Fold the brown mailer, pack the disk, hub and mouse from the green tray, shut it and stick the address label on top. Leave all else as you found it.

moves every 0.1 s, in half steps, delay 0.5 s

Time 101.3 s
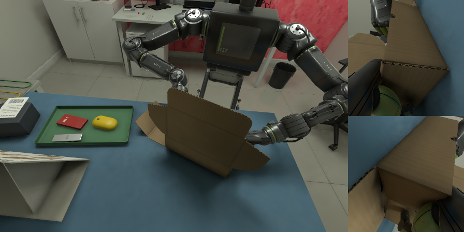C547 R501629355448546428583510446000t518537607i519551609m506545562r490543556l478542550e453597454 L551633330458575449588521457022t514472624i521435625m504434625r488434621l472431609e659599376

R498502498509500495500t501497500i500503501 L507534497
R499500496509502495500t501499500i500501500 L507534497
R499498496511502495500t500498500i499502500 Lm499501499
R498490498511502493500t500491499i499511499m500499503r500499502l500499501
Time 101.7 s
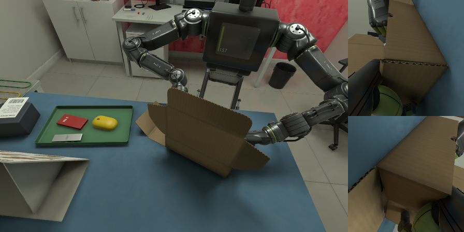C547 R501630355448547429583510446000t517536607i519550609m506545562r490543556l478542550e453597453 L552633330459574447588518457025t517473624i521433625m504433626r488433621l472431609e659599376

R498456512517506482500t499488499i498514499r501497503l501498505
R498424528524510471500t499493499i499511499m500498507r500498506l500499504
R491420535529508466500t499500500m500499507r500499504l501498504 Lm501501500
R481436534532502462500t500503500m500500506l501499504
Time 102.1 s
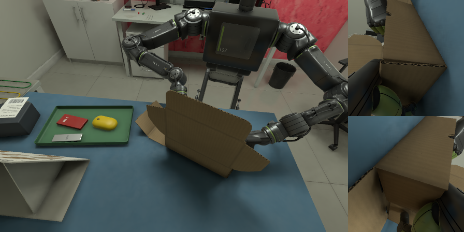C547 R501630355449553432583510446000t518534607i519553609m506545563r490543556l478542550e452594452 L552634330460575447589518457025t515473624i521433625m504433626r488433621l472431609e659599376

R469454530533496456500m500501504r500500502l501499504
R464466525533492454500m500501503r500500502
R461470521531492454500r500500502
R463474519528492458500r500500502l500500501
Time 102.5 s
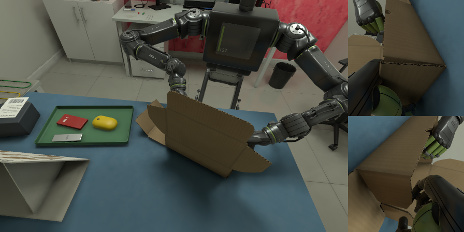C547 R501622359455567441582506443015t517524606i517565608m506543566r490540559l478540554e450587453 L552634330459575448589518457025t515473624i521433625m503433625r488433621l472431609e659599376

R476484511518494472500r500500502
Rr500500502
hold
hold
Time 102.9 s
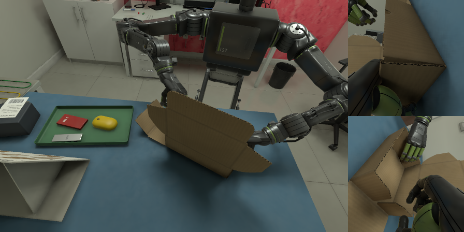C547 R495611368485591461583491446013t517527606i517567608m506544574r490540563l479539559e447579463 L552634330459575448588518457025t515473624i521433625m504433625r488433621l472431609e659599376

hold
hold
R501500496
R503502492
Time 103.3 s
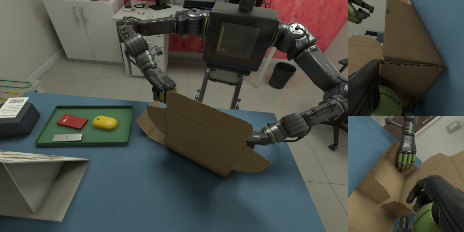C547 R491608371501596470583482447013t517527606i517567608m506544574r490540566l479539559e446579464 L552634330459575448589518457025t515473624i521433625m504433625r488433621l472431609e659599376

hold
hold
hold
hold
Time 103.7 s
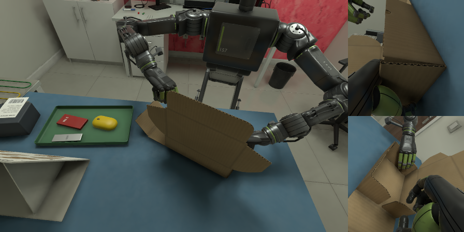C547 R491608371501596471583483447013t517527606i517567608m506544574r490540566l479539559e446579464 L552634330459575448588518457025t515473624i521433625m504433625r488433621l472431609e659599376

Rt501497505i499505508m499500507r500499502
Rt501484515i500519516m498506525r500499519l501498509
Rt500471517i501532515m498531544r498514543l500504531 Lm499500500
Rt500468511i503531507m496554541r497551552l496531547
Rt498477502i504518500m498547523r497561535l490560534
Rt498489499m502529506r500546511l493560510
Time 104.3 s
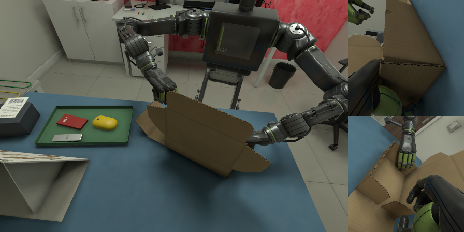C547 R491608370501596471583483447013t517527606i517567608m506544574r490540566l479539559e447579463 L552634330459575448589518457025t515473624i521433625m504433625r488433621l472431609e659599376

Rt498495499m502515500r501519499l497533496
Rr500511498l501511496 Lm501501500
Rl501504498
Rm500502500
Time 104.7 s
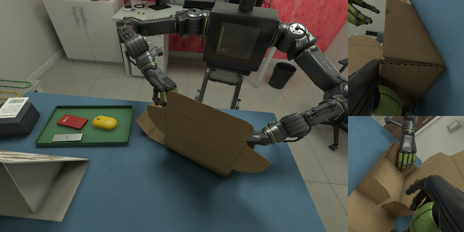C547 R491608370501596471583483447083t518495625i519602625m502583624r487569620l476554603e447579463 L552634330459575448589518457025t515473624i521433625m503433625r488433621l472431609e659599376

R498500498500498498500t500501500i500497501m500499500r500498500l501500500 Lr500505500l500506500
R490504503499498494500t500506502i500494502m500498500l500499501 L507526495492502499500t500496500i500502500m500502500
R483508508499498490500i500495501m500495500r500495500l500496502 L509524495491500495500t501492498i500504499m500503499r500503500
R479508509499498490500m500495500r500496500 L509522495489500492500t501489498i500506499
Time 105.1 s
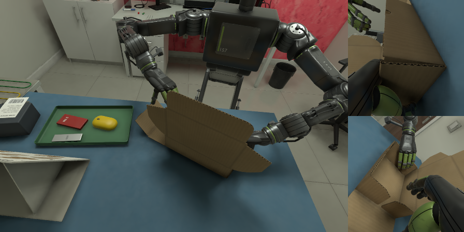C547 R491608370501596471583483447096t516488623i521605624m504605625r488602622l471601604e447579463 L552634330459575448589518457025t515473624i521433625m503433625r488433621l472431609e659599376

R479506509499498490500t500504501m499500500r500494500l500497501 L509520493491502493500t500495499i500504499
R480506509499498490500t500499500m500499500r500499500l500499500 L511516493491502495500t501493498i500505499m500503499
R480508509499498490500t500503500i500495500m500495500r500495500l500498501 L511514493491500495500
R479508509497498490500m500495500r500495500 L511512493491500493500t500491498i500508498m500505499l500502500
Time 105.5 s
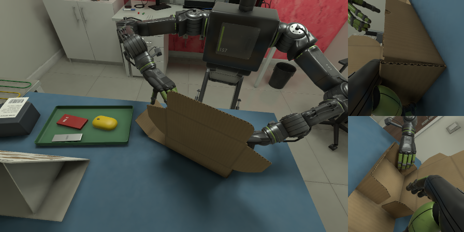C547 R491608370503595470583481448096t516490624i521603625m504605625r487604622l472602603e446580464 L552634330460575448589517457024t515473624i521433625m504433626r488435622l472435609e659599376

R479508509498498488500t500510500i500496500m500489500l499498501 L509510495491500493500
R480508511500498488500i500496500m500495500r500495500e498498512 Lr500501500
R480506511499496490500t499506499i500496500m500495500r500495500l500496502e499498510 Li500508498l500501500
R480506511497498490500t499501499i500496500m500495500r500495500l500496501 Lr500501500
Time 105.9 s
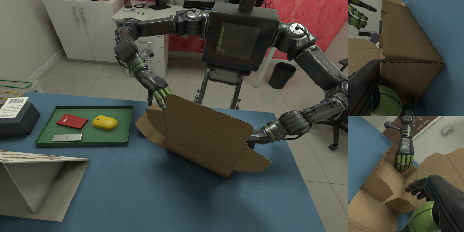C547 R486610373512595470582474450091t516495625i521600625m504602625r487599622l473595607e446582469 L553634330464575445589510456019t516468623i521434625m504434625r488435622l472436609e659597375

R480506511497498490500t500507500i500491500r500495500l500495501
R480508511499498490500t500503500i500496500m500495500r500495500l500495500
R480508509499498490500t500509500i500491500m500495500r500495500l500495500
R478506511499498490500t500503500i500496500m500495500r500495500l500496500
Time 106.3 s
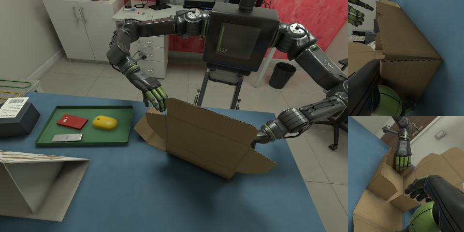C547 R481612375522592469580465452074t516503625i521593626m504592625r488592622l472592608e445583473 L554634329468575442590504456017t517467624i521434625m504436625r488437621l473438609e658595375

R478506511499498490500t500509500i500495500m500495500r500495500l500495500 Lt498491497r500501500
R480506511497496490500t500503500i500495500m500495500r500495500l500495500
R484516510496496485500t500503500m500495500r500495500
R491544505490498474500t500499500i501499500m500498500r500496500
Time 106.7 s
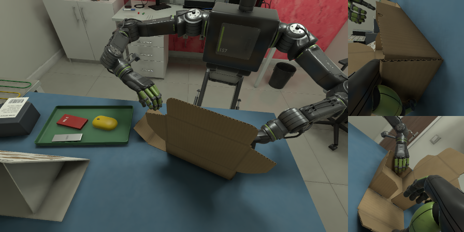C547 R476614378530590468578458454063t515508625i521585626m504586625r488586622l472585609e445585475 L554634329468575442590504456017t517467624i521435625m504436625r488437621l473439609e658595375

R498558502484500469500t500505499i500498499r500497500
R502538500489502480500t500500499i500499500m500499500
R502510500t500505500i500496500m500498500
Rt500501500i501500500m500499500
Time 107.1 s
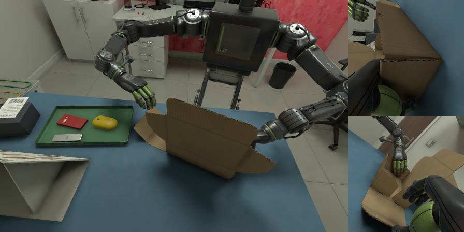C547 R471616380538586467575450457049t515515625i520578626m504580625r488580622l472579609e446587476 L554634329468575442590504456016t517467624i521435625m504436625r488438621l473439609e658595375

Rt500506500i500497500m500499500
Rt500499500i500501500m500499500
hold
R504496503 Lt497491497r500501500
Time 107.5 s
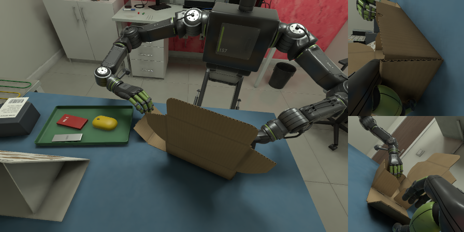C547 R471624380551576460566435461045t515517624i521576625m504578625r488576622l472578609e447593476 L554634329468575442590504456016t517467624i521435625m504436625r488438621l473439609e659595375

hold
hold
R514510476500496502500e510530471
R527522451500492502500e522552445
R540528445500492500500e525552437
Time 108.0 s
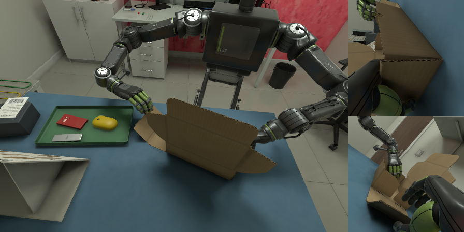C547 R471624380551576460566435461042t515519624i521575625m504576625r488576622l472578609e447593476 L554634329468575442590504456016t517467624i521435625m504436625r488438621l473439609e658595375

R543518452500492500500e527544449
R543490466
R540460477498498498500
R537442483497498495500
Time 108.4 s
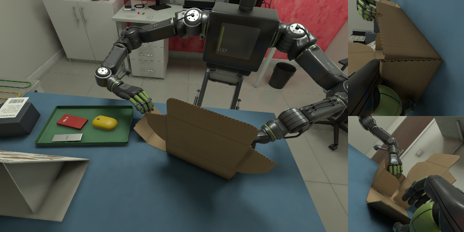C547 R472625379551576461567436462042t515518624i521576625m504576625r488576622l472578609e448595474 L554634329468575442590504456016t516467624i521435625m504436625r488438622l473439609e658595375

R536438485497500493500
R541438482495500491500t500503500
R548446479495500491500t500504500
R554456475t500505500
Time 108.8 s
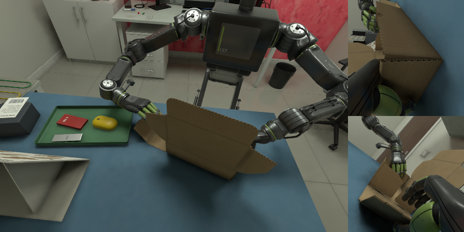C547 R480628369554576464569436466043t515518624i521576625m504576625r488576622l472578609e453604463 L554634329468575442590504456016t516467624i521435625m504436625r488438622l473439609e658595375

R548462479
R491474505503500508500t500505500e490474503 Lt497490497r500502499l500501500
R430484535509500520500e476456527
R400490550513500524500e475452535
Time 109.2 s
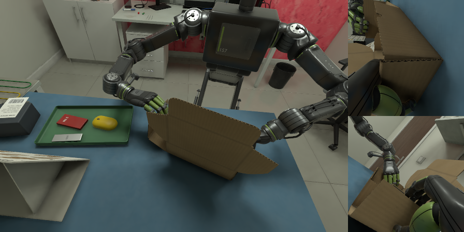C547 R490614364558572462565431468045t515515624i521576625m504576625r488576622l472578609e453603459 L554634329468575442590504456016t516467624i521435625m504436625r488438622l473439609e658595375

R398500552512500526500t500501500
R400510548512500526500t500498500 Lr500501500
R409516546513500524500
R445510529508500515500
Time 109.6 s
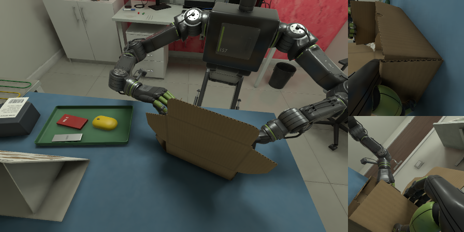C547 R492608363555575463568434467042t515519625i521576625m504576625r488576622l472578609e451597459 L554634328468575442590504456016t516468624i521435625m504437625r488439621l473439609e658595375

R482502510
hold
hold
hold
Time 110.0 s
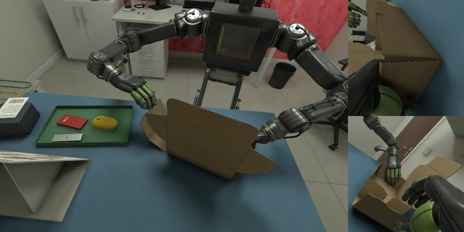C547 R471609373542586470577449462041t515520625i521576625m504576625r488576622l472578609e448592464 L554634329468575442590504456016t516468624i521436625m504437625r487439621l473440609e658595375

hold
R521524491498500498500
R541550482497500493500
R554554477492500485500e509534495
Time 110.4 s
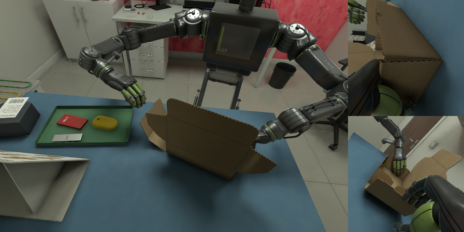C547 R464610377536589473580456460042t515519625i521576625m504576625r488576622l472578609e448590465 L554634329468575442590504456016t516468624i521436625m504437625r487439621l473440609e658595375

R558540474487500476500e513538494
R561526472486500472500e516540490
R563512471486500472500e520544487
R567494469488500474500e525550483
R567484469489502478500e525546483
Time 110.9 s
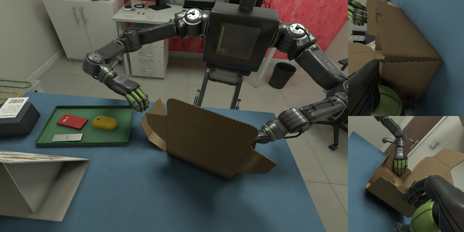C547 R469617374539587471579452461042t515518625i521576625m504576625r488576622l472578609e449595464 L554634329468575442590504456016t516468624i521436625m504437625r487439621l473440609e658595375

R559484472492502487500
R546486476494504497500
R542488476
R542490476499504506500
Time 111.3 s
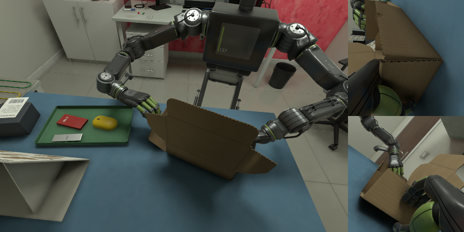C547 R481622368554576464568435466042t515518625i521575625m504576625r488576622l472578609e452602462 L554634329468575442590504456016t516468624i521436625m504437625r487439621l473440609e658595375

R546494476501504510500
R544498478504502517500 L504510501
R535500483510502532500e489460478
R524502489514504546500
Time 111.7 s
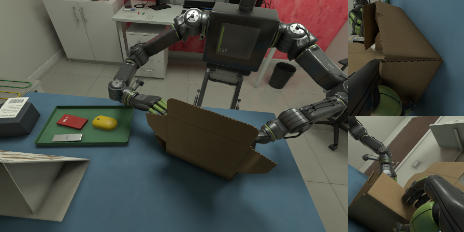C547 R494618361561567458560426470042t515518625i521575625m504576625r488576622l472578609e456609458 L554634329468575442590504456016t516468624i521436625m504437625r487439621l473440609e658595375

R517504492515504551500i500499500
R515508492515504551500i500499500
R513512492513504552500t500502499 Lt497489497i499506499
R513516494513502552500
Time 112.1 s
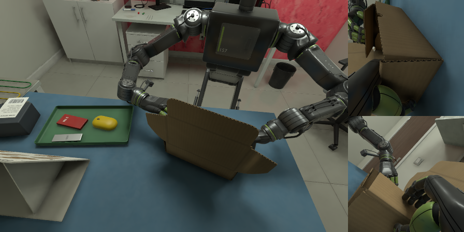C547 R503618356553574459567433467044t515518625i521577625m504576625r488576622l472578609e456605453 L554634329468575442590504456016t516468624i521436625m504437625r487439621l473440609e658595375

R511518493510502554500
R509522493507502551500i500499500
R503532492498502540500t500503500e509478477
R499538494490500527500
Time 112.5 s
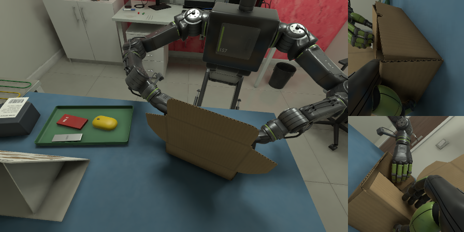C547 R505620354520592467585467459044t515517625i521576625m504576625r488576622l472578609e454593447 L554634328469575442590504456016t516468624i521436625m504437625r487439621l473440609e658595375

R500526498490498513500t500504500i500498500m500499500r500494500l500494500
Rt500508499i500496499m500498499
Rt501511498i500495499m500497499
Rt501509499i500497500m500498500
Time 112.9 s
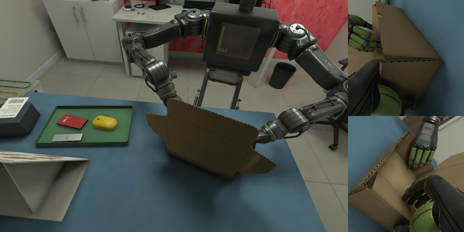C547 R505625353483595473590503456044t515516624i521576625m504576625r488576622l472578609e457585439 L554634329469575442590504456016t515467624i520436625m504437625r487439621l473440609e658595375

Rt501507499l500499500
Rt501504500i500499500
R500500500496500499500t501508499i500496499
R496502499486500498500t502517497i500492498m500497499
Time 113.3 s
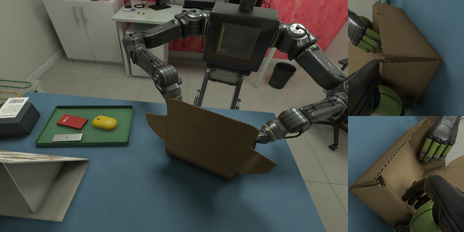C547 R504629352475592468589509456042t515518624i521574625m504575625r488572622l472574609e457586439 L554634329469575442590504456016t515467624i520436625m504437625r487439621l473440609e658595375

R492502499478500497500t503528493i499487497m500494498
R492504501474500496500t504539486i499481495m500491497
R494506499472500496500i499481495
R496506499473500494500t505535485i500477493m500491498r500495500l500495500
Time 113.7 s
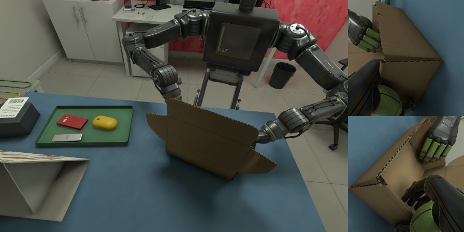C547 R504629352475591467589508456039t515519624i521573625m504573625r488570622l472572609e457586440 L554634329469575442590504456016t515467624i520436625m504437625r487439621l473440609e658595375

R496504497475500494500i500477493m500490498r500494500
R496504497474500496500i499477492m500490497r500494500l500495500 Lt497488496m500500501r500501500
R496510497478500499500t506529487i498478492m500489497r500496500l501496500
R498518498488500500500t507527488
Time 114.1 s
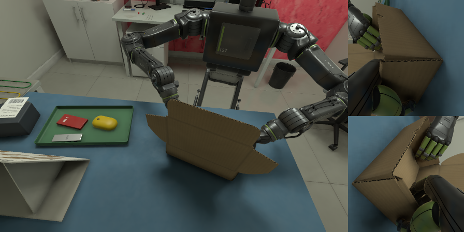C547 R501630352477584452589499454021t514531622i520568624m504566623r488570622l472572609e453590448 L554634328469575442590504457016t515468624i520437625m504438625r487439621l473440609e659595375

R500526498498500502500m501490496r500493498 Lt498488496m500503499r500501500
R503528496501500504500t509522491i501484494m501492496 Lm500503498
R503532496505502507500t507522490i501489496m501497498 Li501504499
R502538498505502507500t507521491i501492497r501498499 Lm500501499r500501500
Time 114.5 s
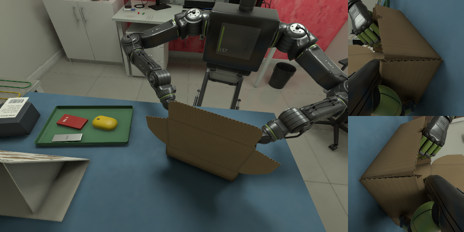C547 R500631351478575437589489456012t512537620i520563624m504564624r488564622l472566609e451594455 L555634328469575442590503457016t515469624i520437625m504437626r488440621l473440609e659595375

R502540498505500505500t507519493i500494498m500500501 Li500504499
R502540498t507518493i500495498 Lt498487496
R500536498t508525488i499491496m500497499r500497499 Lr500501500
R498522498t509527487i499490496
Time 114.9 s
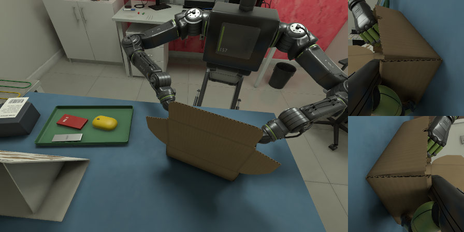C547 R500632351476573436589490455005t511538620i520557622m504559622r487560621l473564609e452595455 L555634328469575442590503457016t515469624i520437625m504439625r487441621l473440609e658595375

R498514500499500504500t510531485i500485494m500492498l500495500
R498512498i500485494 Lm500500501r500502499
R498512498i499484494r500496499 Lt499487496
R498512500t509531484l500497499
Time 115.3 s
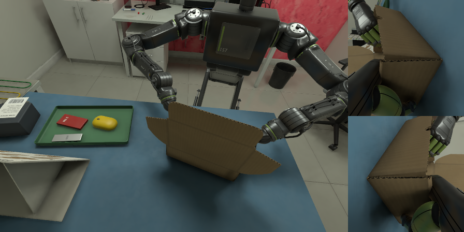C547 R500633351474575439588493454004t510538620i520556622m504559623r488560621l473564609e452595453 L555634329469575442590503457016t515469624i521437625m504439624r487441621l473440609e658595375

Lm500501499r500501500
R498510498i501484493r501496499
hold
hold
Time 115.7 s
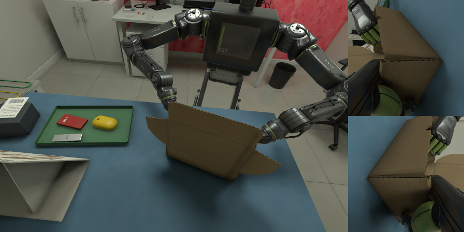C547 R500632351473575439588494454003t511539621i521556623m504559624r488560621l473561610e452594453 L555634328469575442590503457016t515469624i521437625m504438625r487442621l473440609e658595375

hold
R498518498t508528486i498486494l501498500 Lm501500500
R500524498t506521491i498490496m500495498r500497499
R500530498500500498500t506515495i499494498m500497499r500498499l500498500
R503534496499500496500t506512496i500496498m500499499 Lm499500500
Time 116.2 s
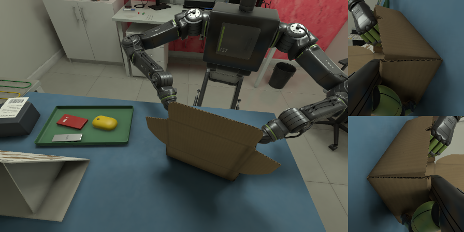C547 R500632351473574439589494454003t511539621i522556624m504558624r488560621l472561609e452594454 L555634328469575442590503457016t515469624i521437625m504439625r487442622l473440609e658595375

R503534496497500493500t506510498i500497499r500499500
R505532497497500492500t506509498i500499500m500501500 Lm500502499
R505532495495498489500t506508498
R505530495492498489500t505507498i500501500 Li500503499
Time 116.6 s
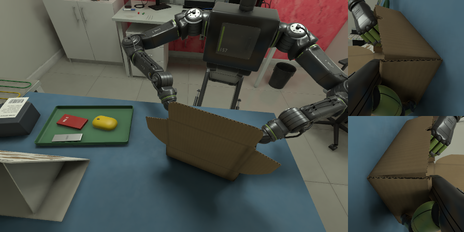C547 R500633351474574438589493454004t510538621i520556623m504558624r488560621l473561610e452595454 L555634328469575442590503457016t515469624i521437625m505438625r487442622l473440609e658595375

R505530495492500489500t502504499m500499500l500499500 Lm500501500
R505528495491500491500t500501500i500502500m500501500r500502500l500502500
R503514496t501501499i500504500m500503500r500504500l500503500
R498502498498498502500t502501499m500504500r500506500l500506500
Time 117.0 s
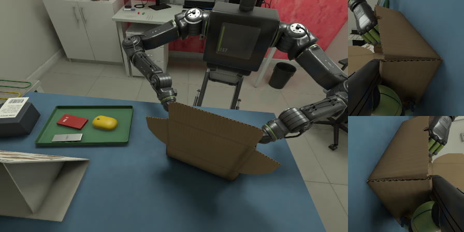C547 R501633351478575438588487454007t509534623i520555623m504558623r488559621l472560610e452596454 L555634328469575442590503457016t515469624i521437625m504439625r487442622l473440609e658595375

R492498499497498506500r500504500 Lt500487496
R490500501497498510500
R492510501t501503499
R494522501
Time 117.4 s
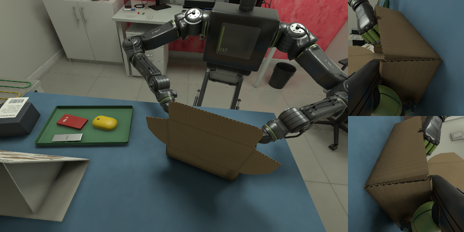C547 R502633350484575435586478454015t508528624i521557623m504559623r488561621l472561610e452597456 L555634328469575442590503457016t515469624i521437625m504439625r487442622l473440609e658595375

R494528501t500501500
R494534501500500502500 Lt499486496
R494534501
Lt499487496
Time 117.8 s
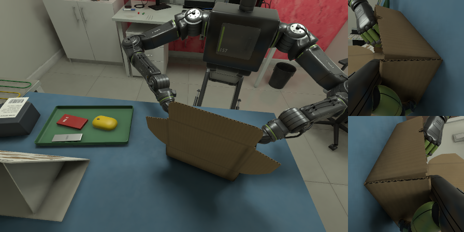C547 R501633350482574435587482455017t510529623i521559623m504562623r488565621l472566610e452596456 L555634328469575442590503457016t515469624i521437625m504439625r487442622l473440609e659595375

Rt501502500
hold
hold
R490528501497500508500t506501501i500506502m500503502r500496500l500497500 L498508502499502508500
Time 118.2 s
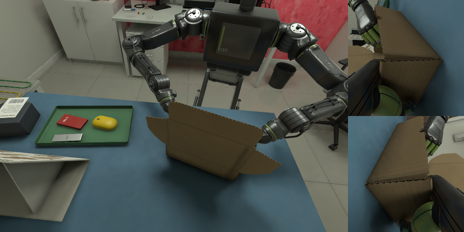C547 R501633351483575436587481454017t509529623i521559623m504562623r488565621l472566610e452596456 L555634328469575442590503457016t515469624i521437625m504439625r487442622l473440609e658595374

R488526500498500512500t506505500i500504502m500502502 L496506501500502512500t499488496i500503499
R488522500498500514500t505509499i500500501m500500501 L493506503500502512500t500489497i500502500
R488520500498500514500t503507499i500498500m500499500 L493504503500504514500t500492498i500501500m499500500
R488516500498500512500t502508498i500497499m500499499 L493502503502504516500t500496499i500499500m500499500r501500500
R490514501498498512500t501503499i500500499 L493504503502504514500t500499500i500498500m500498500r500499500l500499500
